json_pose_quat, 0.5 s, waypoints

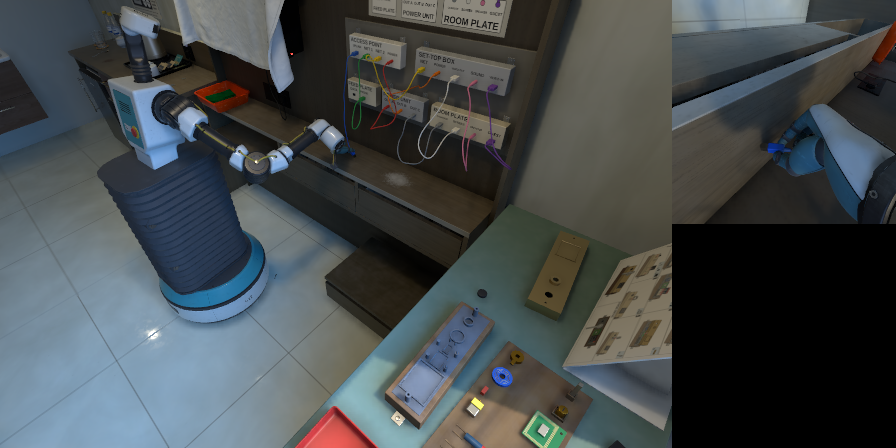R 586 -525 770, 84 -22 -49, 0 91 -42, 0, tips 15 35 124, 16 57 126, 7 43 71, -10 40 63, -21 39 57. Base. Camera -488 -1435 1643, 53 51 -68, 65 -76 -7
{"arm": {"position": [0.586, -0.525, 0.770], "rotation": [0.469, -0.106, 0.856, -0.189], "gripper": 0.000, "thumb": [0.015, 0.035, 0.124], "index": [0.016, 0.057, 0.126], "middle": [0.007, 0.043, 0.071], "ring": [-0.010, 0.040, 0.063], "little": [-0.021, 0.039, 0.057]}, "base": [0.000, 0.000, 0.000]}

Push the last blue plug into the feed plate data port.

{"arm": {"position": [0.580, -0.513, 0.795], "thumb": [0.016, 0.046, 0.120], "index": [0.018, 0.046, 0.122], "middle": [0.007, 0.043, 0.066], "ring": [-0.009, 0.040, 0.059], "little": [-0.021, 0.040, 0.053]}}
